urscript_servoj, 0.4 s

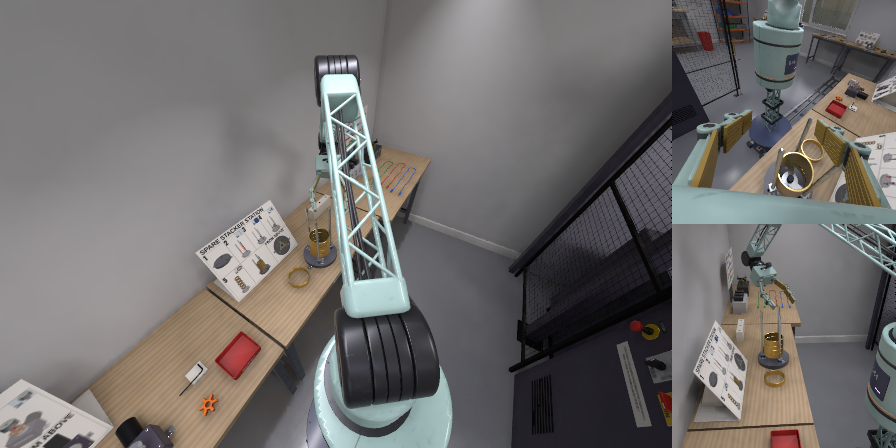R joints 50 63 75 3 101 2, 467 -494 343, -50 69 -52, 81 59 1, 122. Torso joints 354. Camera 24 141 987, 39 -60 -70, -84 -54 0
servoj([0.8765, 1.0979, 1.3097, 0.0597, 1.7589, 0.0368])
rq_move(78)
set_torso([0.354])

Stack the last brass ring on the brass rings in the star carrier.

servoj([0.6630, 1.0217, 1.4464, -0.2858, 1.6931, -0.2013])
rq_move(72)
